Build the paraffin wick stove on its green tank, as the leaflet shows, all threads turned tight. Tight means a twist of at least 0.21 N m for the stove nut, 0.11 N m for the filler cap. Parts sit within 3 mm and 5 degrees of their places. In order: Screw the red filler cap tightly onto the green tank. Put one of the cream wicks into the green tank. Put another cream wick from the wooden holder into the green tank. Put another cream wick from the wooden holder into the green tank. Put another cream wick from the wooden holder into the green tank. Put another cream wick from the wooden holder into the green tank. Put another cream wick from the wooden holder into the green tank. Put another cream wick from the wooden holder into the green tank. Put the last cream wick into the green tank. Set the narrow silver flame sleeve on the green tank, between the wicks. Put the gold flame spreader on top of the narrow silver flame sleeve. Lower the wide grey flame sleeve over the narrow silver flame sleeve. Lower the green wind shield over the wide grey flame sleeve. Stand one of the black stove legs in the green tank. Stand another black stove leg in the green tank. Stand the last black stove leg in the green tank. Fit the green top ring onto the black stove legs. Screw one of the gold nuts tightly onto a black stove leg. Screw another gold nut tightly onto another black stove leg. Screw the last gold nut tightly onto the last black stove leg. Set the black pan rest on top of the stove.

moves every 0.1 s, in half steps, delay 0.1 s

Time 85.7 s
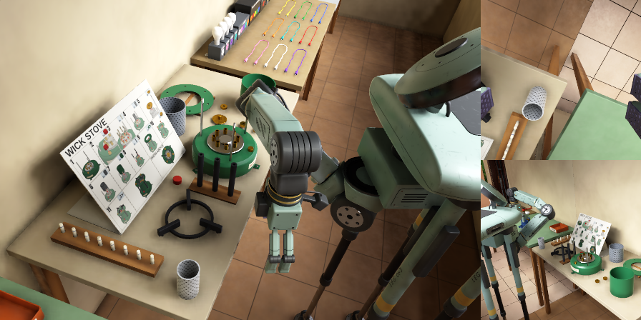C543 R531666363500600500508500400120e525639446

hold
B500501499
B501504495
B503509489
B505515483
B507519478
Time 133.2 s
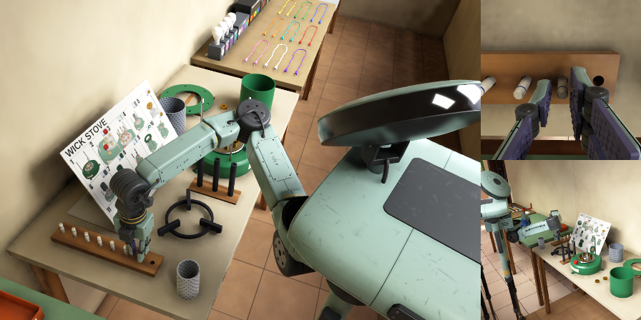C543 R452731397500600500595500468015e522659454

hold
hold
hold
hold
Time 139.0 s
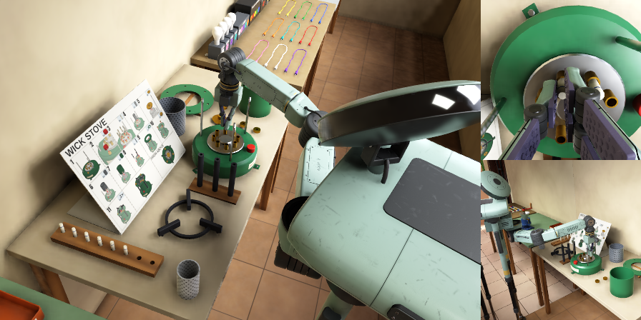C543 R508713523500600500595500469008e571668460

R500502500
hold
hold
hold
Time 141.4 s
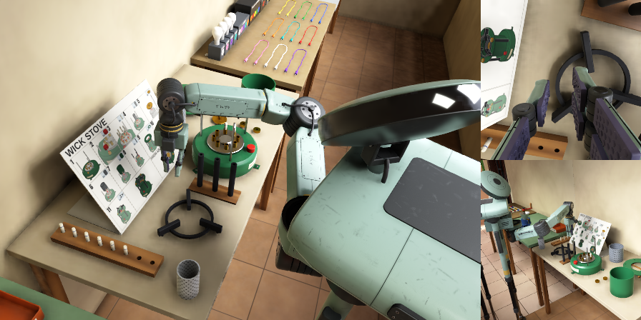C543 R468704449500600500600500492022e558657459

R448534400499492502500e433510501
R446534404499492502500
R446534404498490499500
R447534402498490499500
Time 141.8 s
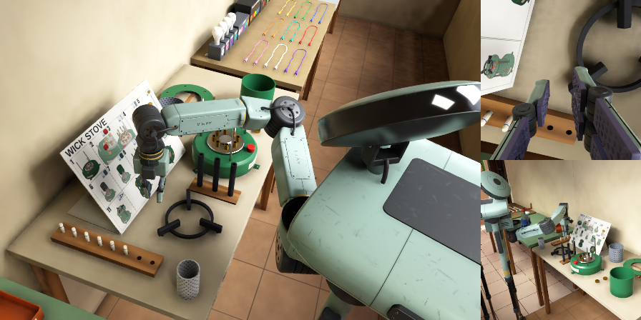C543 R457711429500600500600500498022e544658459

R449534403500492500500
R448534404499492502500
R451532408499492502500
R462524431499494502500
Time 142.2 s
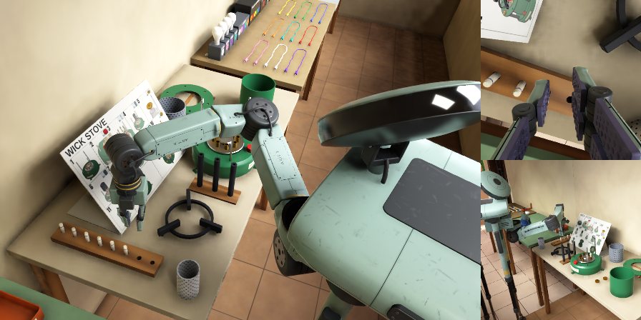C543 R447718409500600500600500505022e526658456

R475514455499496502500e458512486
R488506479
hold
hold
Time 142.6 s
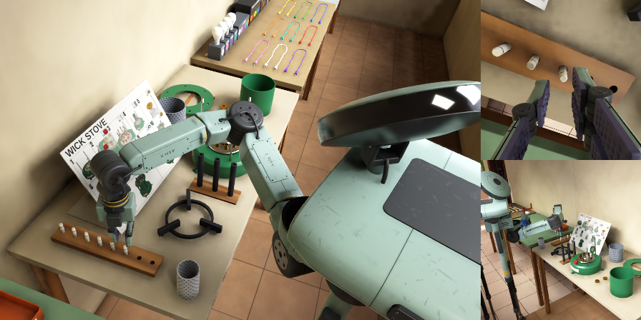C543 R442721400500600500600500507022e516660452

hold
R502512501
R502526501
R502542501
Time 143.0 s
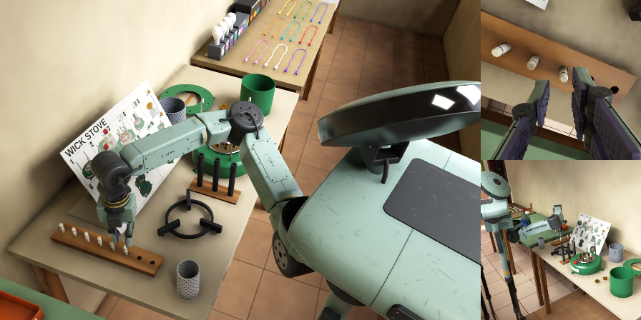C543 R442722400500600500600500507022e517660452

R502548501500498500500
R503542499
R500526500
R500512500
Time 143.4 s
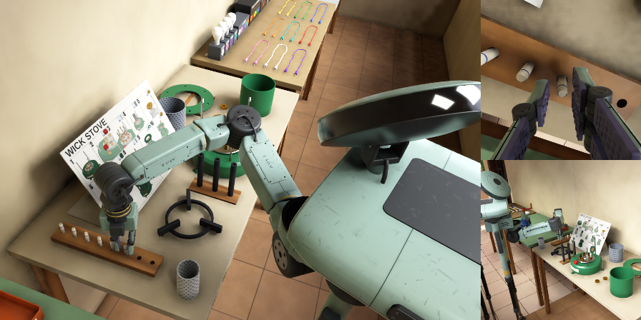C543 R443731400500600500600500508022e516664453

hold
hold
R500498500500500500478
hold
hold
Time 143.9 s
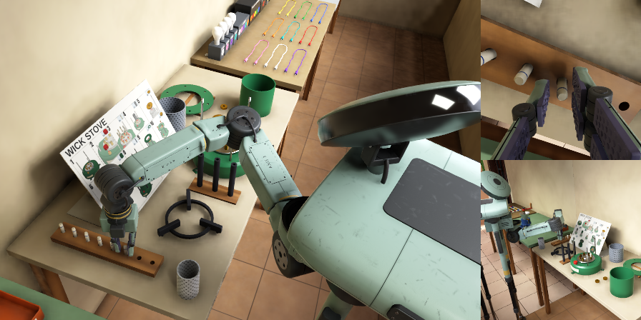C543 R443732400500600500600500508022e516665453

hold
hold
hold
hold
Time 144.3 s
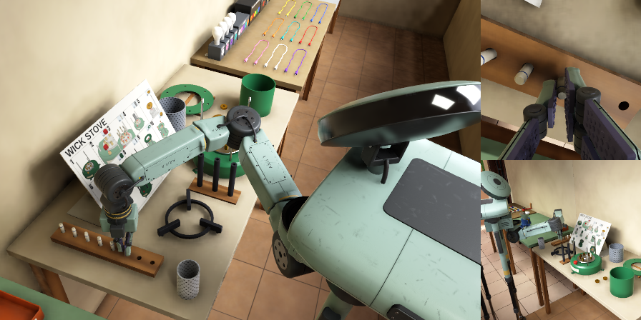C543 R443731400500600500600500508007e516665453

hold
hold
hold
R500488500
R501474503
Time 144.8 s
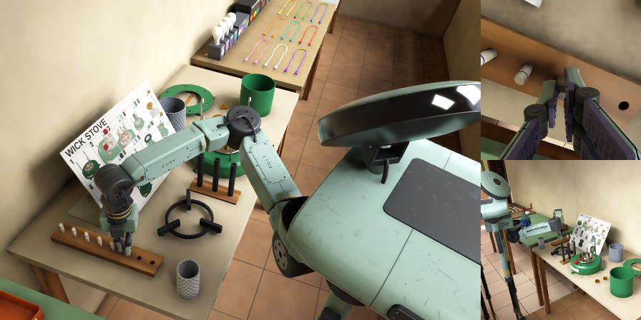C543 R443731400500600500600500508006e516665453

R506450512
R514438527
R528436553
R542448575
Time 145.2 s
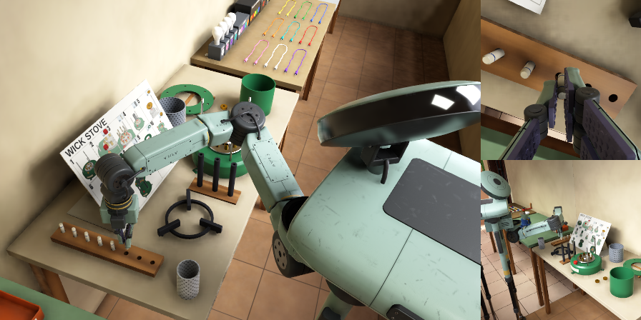C543 R444723403499600500600501508006e519660454

R552454591e585496525
R553458594
R551460593
R551458593
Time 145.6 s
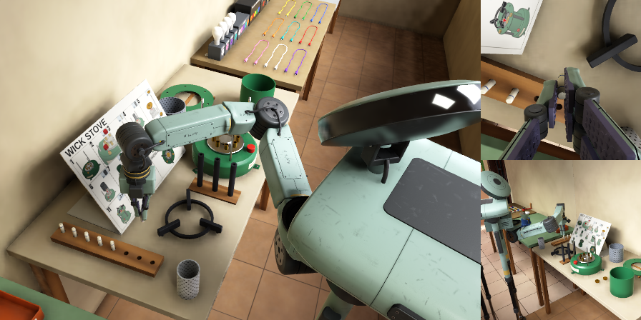C543 R453713420499600500600501508006e536659458

R554458592
R554458592
R554458592
R554458590
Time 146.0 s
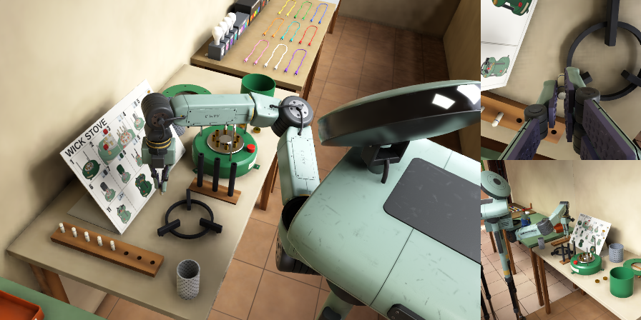C543 R464704439499600500600501508006e551657459

R554458590e553502496
R554460588
R555462588
R558464592
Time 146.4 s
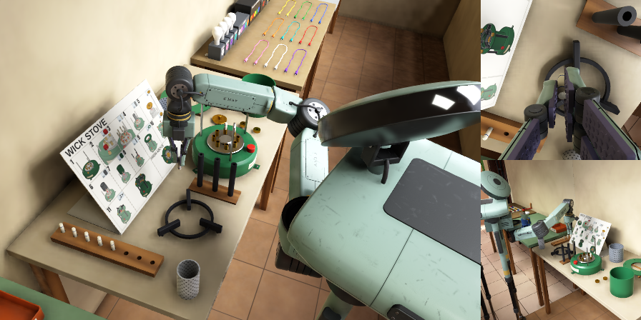C543 R475695457499600499600501508006e563657459

R559478590
R564494595e544484486
R563512592e542488487
R563520590
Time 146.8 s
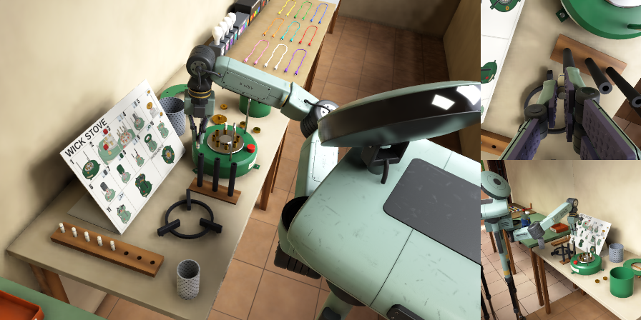C543 R488691476500600499600501508006e572656457

R566528589
R567530587
R569528584
R572528581
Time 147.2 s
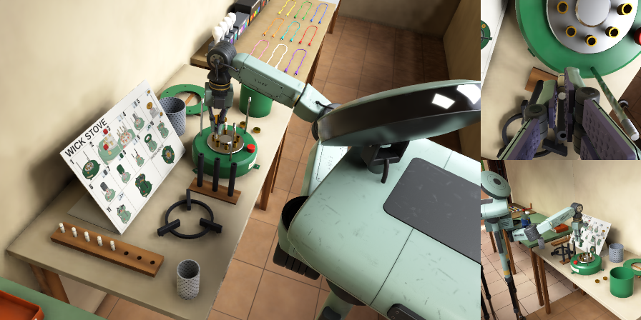C543 R501695495499600499600501508006e579659456

R575532576
R568534566
R552536545
R525532521
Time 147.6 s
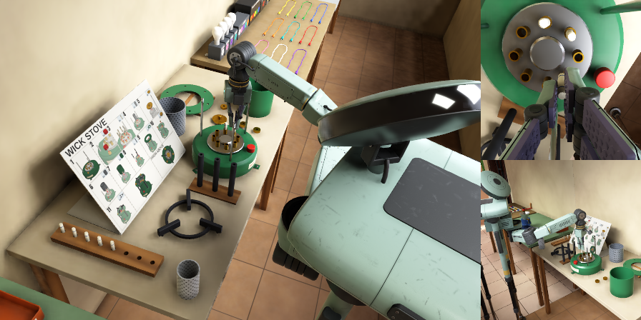C543 R516702510500600499600501508006e584663455

R508520506
R502510501
hold
hold
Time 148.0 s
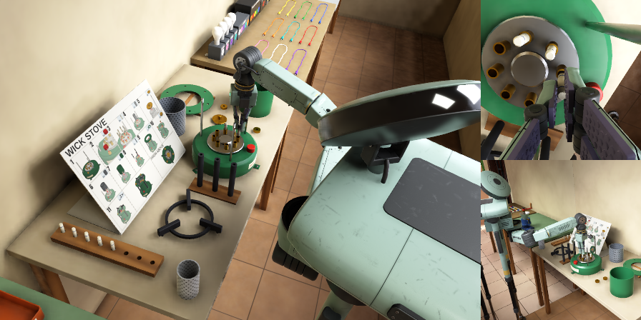C543 R519706513500600500600500508006e586665455

hold
R498502499
R498506499
R500510500
R500510500
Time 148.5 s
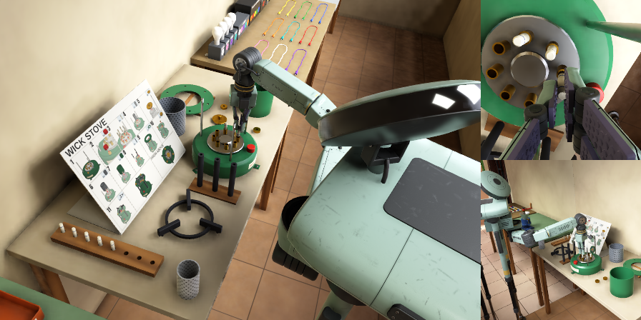C543 R519707513500600500600500508006e586666455

R500510500
R500510500
R500512500
R500512500
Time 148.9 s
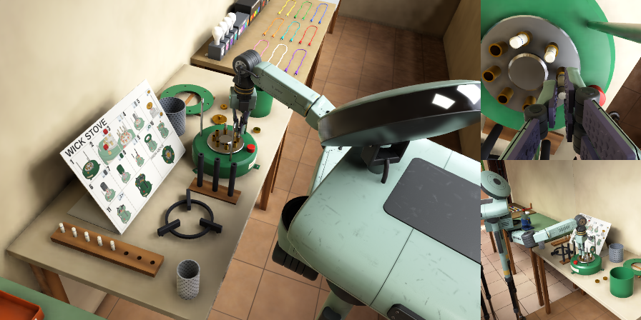C543 R519709513500600500600500508006e586667455

R500512500
R500512500
R500512500
R500510500
